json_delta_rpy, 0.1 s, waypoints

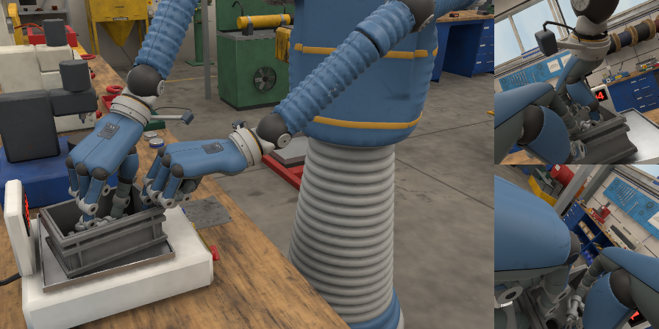R 902 -428 165, 13 -15 -98, 99 -6 14, 33, tips 28 35 198, 27 116 200, 11 72 101, -18 69 90. L 840 -335 174, 28 -50 -82, -71 46 -53, 0, tips 30 -63 197, 34 -90 200, 11 -69 104, -19 -67 92. Camera 1566 137 662, -86 -30 -42, -33 94 0

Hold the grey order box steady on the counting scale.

{"right": {"position": {"x": -0.3, "y": -0.7, "z": -1.9}, "rotation": {"roll": 0.2, "pitch": 0.0, "yaw": -0.1}, "grip": 0.11, "thumb": {"thumb_x": 3.1, "thumb_y": 33.5, "thumb_z": -8.1}, "index": {"index_x": 4.6, "index_y": -33.6, "index_z": -8.1}, "middle": {"middle_x": 0.0, "middle_y": 0.0, "middle_z": -0.1}, "ring": {"ring_x": 0.0, "ring_y": -0.8, "ring_z": 0.3}}, "left": {"position": {"x": -1.0, "y": -1.5, "z": 1.3}, "rotation": {"roll": -0.4, "pitch": -0.9, "yaw": -0.4}, "thumb": {"thumb_x": 0.4, "thumb_y": -28.1, "thumb_z": -11.7}, "index": {"index_x": 1.4, "index_y": 29.0, "index_z": -12.7}, "middle": {"middle_x": 0.0, "middle_y": -2.0, "middle_z": -1.8}, "ring": {"ring_x": 0.0, "ring_y": -1.8, "ring_z": -2.2}}}
